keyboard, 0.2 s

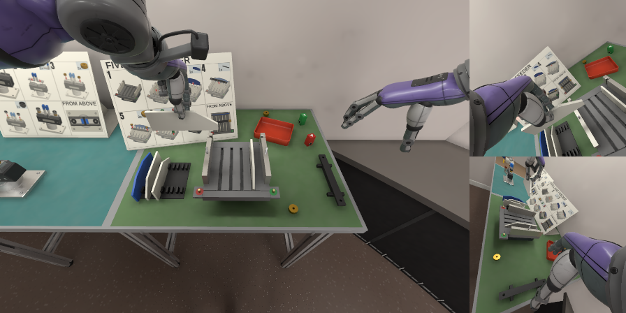R 303 266 287, 0 100 0, -76 0 65, 96, tips 15 -12 123, 21 106 124, 4 106 125, -13 107 122. L -112 229 320, -3 100 0, 3 0 -100, 1, tips 15 -40 124, 23 -55 125, 6 -55 124, -10 -43 56. Base. Head 0 50. Camera 502, 0 76 64, 100 0 0

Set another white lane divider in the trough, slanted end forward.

L> d32 f11 s2 e18 x1
